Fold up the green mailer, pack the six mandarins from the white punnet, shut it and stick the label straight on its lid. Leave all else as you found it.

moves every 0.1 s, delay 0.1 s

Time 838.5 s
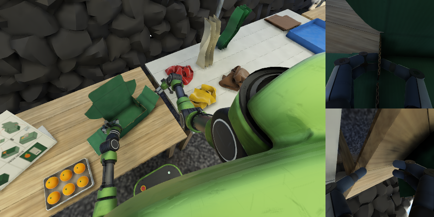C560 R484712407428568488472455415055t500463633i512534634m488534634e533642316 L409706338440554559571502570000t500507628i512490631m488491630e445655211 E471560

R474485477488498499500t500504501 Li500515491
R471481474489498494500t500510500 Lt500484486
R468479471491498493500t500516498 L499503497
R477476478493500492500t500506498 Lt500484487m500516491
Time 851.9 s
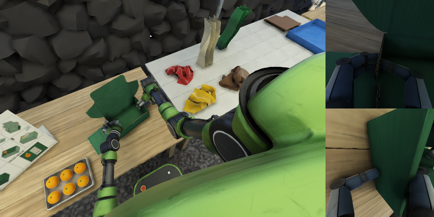C560 R460713372452579462444440444007t500490624i512514630m488512632e519644310 L409706339440554559571503570000t500505627i512492631m488491630e445655212 E471560

R500518498
Lt500485490m500518486
R500517498
hold
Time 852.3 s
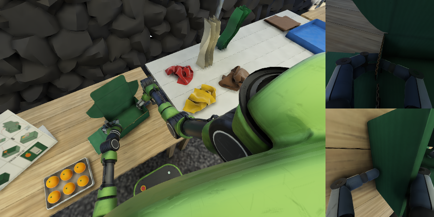C560 R460713373453580463444440443007t500490624i512515630m488513632e518643311 L409706339440553559571502570000t500506627i512493631m488491630e445655213 E471560

hold
Rt500510496i500488494m500483491
Rt500507498i500490496m500485493
Rt500505499i500491496m500486493
Rt500504500i500492497m500487494
Rt500503501m500488495
Rt500502501i500493497
Ri500493498m500489496
Rt500501502
Ri500493498
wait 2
R500512497497500501500t500500501i500497499m500494498
R500507496498500500500t500500499i500499500m500499500
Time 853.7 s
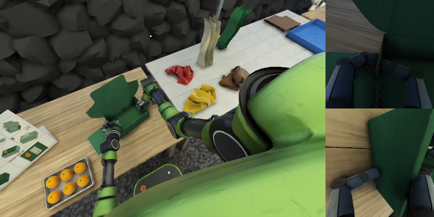C560 R460713373452579463444440443008t500490624i512516630m488514632e518644310 L409706339440553559571503570000t500506627i512493631m488491630e445655212 E471560

R500502495t500499500i500502500m500502500
R500497495499500499500t500497500i500503500m500503500
R500493495500500498500t500496501i500504500m500504500
R500489496502500498500t500490502i500508500m500509499
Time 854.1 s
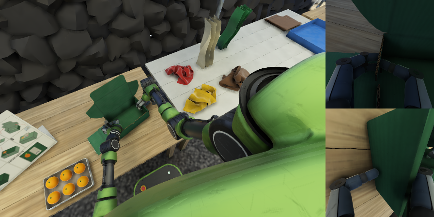C560 R460712371453580463443440443013t500488624i512519630m488517632e519644307 L409706338440554559571503570000t500505627i512492631m488492629e445655210 E471560

R500487496503500497500t500478505i500518504m500518499
R499488497504500495500t500469516i500529515m500529509
R498490497505500493500t500474518i500532515m500535513
R497492497507501491500t500486513i500516510m500523512
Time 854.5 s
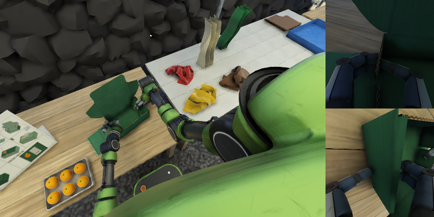C560 R460708370456583465441444442049t500469631i512535636m488534634e519645305 L409706338440553559571503570000t500505627i512493631m488491629e446655210 E471560

R496494495509501488500t500493507i500501503m500505506
R495495495511501485500i500494501m500493502
R495497495514500482500m500492501
R495498495515500480500t500499500i500497500
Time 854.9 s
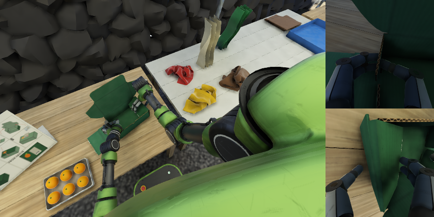C560 R459706369468591475434459437083t500452645i512551646m488553646e517646302 L409706338440553559571503570000t500505627i512492631m488492629e445655210 E471560

R495500495516500480500i500497500
R495502495516501480500
R496505496515500483500i500499500m500499500
R496506497513500485500
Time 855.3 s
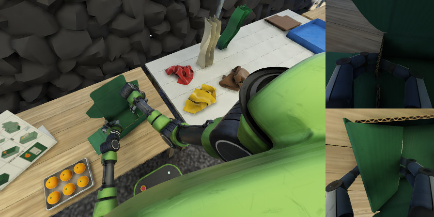C560 R458706368494600496427493432080t500451645i512547647m488549647e510645298 L409706338440553559571503570000t500505627i512492631m488492629e446655210 E471560

R498510498509500489500
R499512498506500493500
R500515499
R500516500501500499500
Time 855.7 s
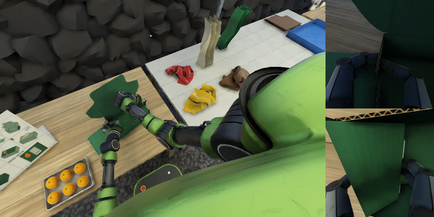C560 R457710367507600507427510432080t500451645i512547647m488549647e507644298 L409706338440553559571503570000t500505627i512492631m488492629e446655210 E471560

R500512500
Ri500501501
Ri500502501
hold
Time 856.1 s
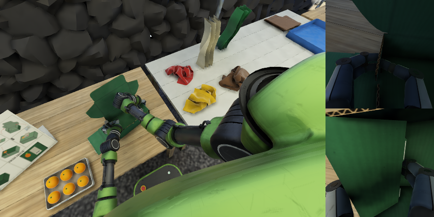C560 R456711368506600506427509432078t500451645i512546646m488547646e506643299 L409706339440553559571503570000t500505627i512493631m488492630e445655212 E471560

R503511499i500503502m500501502
hold
Ri500503502 L501504499501500500500
Ri500503502
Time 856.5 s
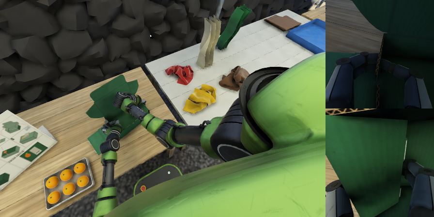C560 R456711368505600506427508432079t500451645i512547646m488547646e506644299 L409706339440553559571503570000t500505627i512492631m488492630e445655211 E471560

Rm500502501 L502504498500500500500
Ri500503501 L502504498500500500500
hold
Ri500504501
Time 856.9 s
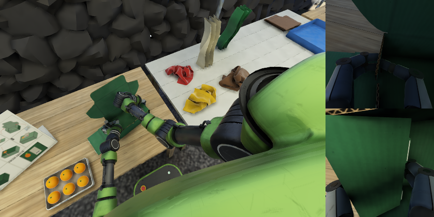C560 R456711368505600505427507432079t500451645i512547646m488548646e506644299 L409706338440554559571502570000t500505627i512493631m488491630e445655211 E471560

hold
hold
Rt500500501
hold
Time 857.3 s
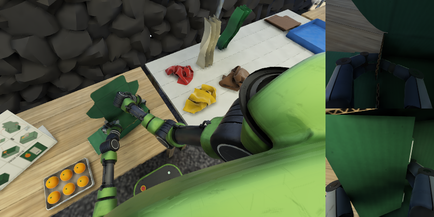C560 R456711368505600505427507432080t500451645i512548646m488548646e506644299 L409706338440554559571502570000t500505627i512493631m488491630e445655211 E471560

L501503498500500500500
L501503498499500499500
Ri500504502
hold
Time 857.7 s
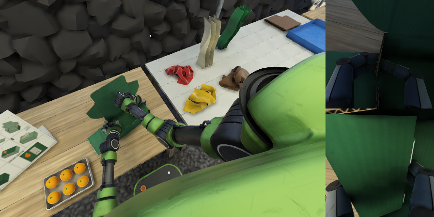C560 R456711368505600505427507432080t500451646i512548646m488548646e506644299 L409707338441555558571503570000t500505627i512493631m488491630e445655211 E471560

hold
L502503499500500499500
Rm500501501 L501503499499500498500i500512493
Rt500500499
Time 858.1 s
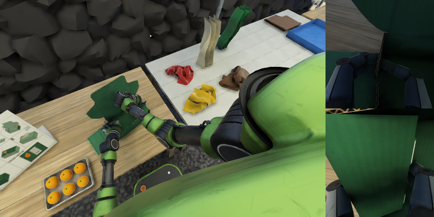C560 R456711368505600505427507432080t500451646i512548647m488548647e506644299 L409707338441556558571502570000t500505627i512493631m488491630e445655211 E471560

L501502499
Ri500504501
hold
hold
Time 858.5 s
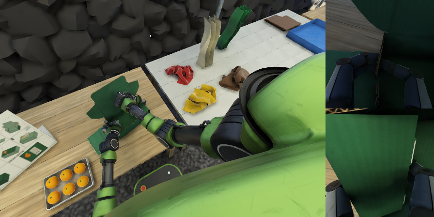C560 R456711368505600505427507432080t500451645i512548647m488548647e506644299 L409707338442557558571502570000t500505627i512493631m488491630e445655211 E471560

R502507497502501497500t500491500i500513500m500510500
R501502497501501498500t500490500i500515500m500512500 L501502499499500499500
R500498496500501499500t500490500i500516500m500513500
R499493496500500500500t500494500i500515499m500511500
R499489496498500503500m500502499 L501503498499500499500
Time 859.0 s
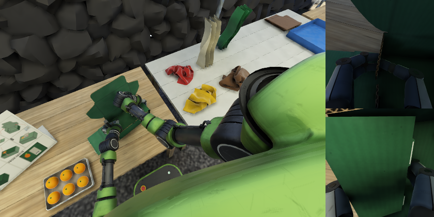C560 R457710367505600504427506432104t500440645i512562647m488560647e507644298 L410706337442558557571502570000t500505627i512492631m488491630e446655210 E471560

R499486497496500506500t500507501i500497500m500496500
R499486497492500510500t500509501i500493501m500494500
R499486497490500514500t500509501i500492501
R500487498487499517500t500506500i500494500m500496500
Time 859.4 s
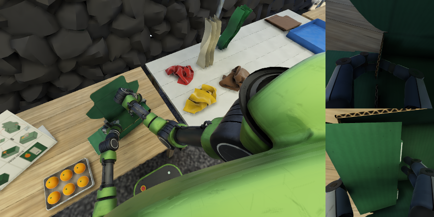C560 R456706366496600498427496432096t500445646i512560647m488557647e509645298 L410707337442558557571502570000t500505627i512492631m488492630e446655210 E471560

R501488499486499518500t500496499i500497499m500500499
R502489501486499519500t500495499i500499499
R503490501485499519500t500495500
R505491502485499519500m500501500
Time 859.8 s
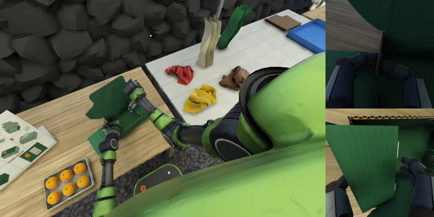C560 R456702365474595481431468435096t500442645i512555647m488555646e514646299 L410707337442558557571502570000t500505627i512492631m488492630e446655210 E471560

R505491502486499518500
R503494502491500512500
R501497500495500506500t500502500
R500499499t500503500
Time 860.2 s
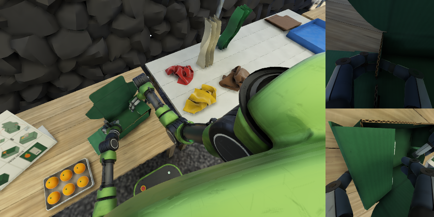C560 R456699366457584467440446441100t500439645i512556646m488556646e518646302 L410707337442558557571502570000t500505627i512492631m488492630e446655210 E471560

Rt500504500 Lm500518485
Rt500505500
Rt500505501
Rt500505501
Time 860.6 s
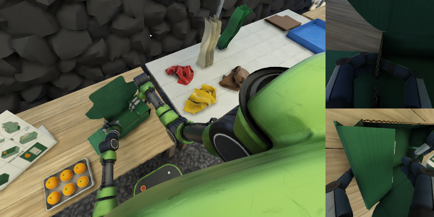C560 R457699366457584466440445441098t500441645i512556646m488556646e519646303 L410707337442558557571502570000t500505627i512492631m488492630e446655210 E471560

hold
hold
Rt500504501
hold
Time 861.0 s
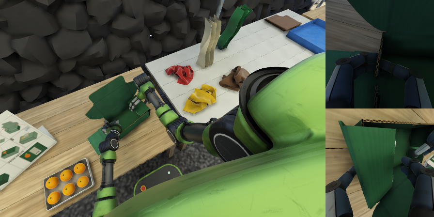C560 R457699366457584466440446441097t500442645i512556646m488556646e519646303 L410707337442558557571502570000t500505627i512492631m488492630e446655210 E471560

Rt500502500i500495500m500494500
R501500500499500502500t500501500
R502501500497500503500i500494500m500494500
R503501501496500504500t500501500i500494500m500494500
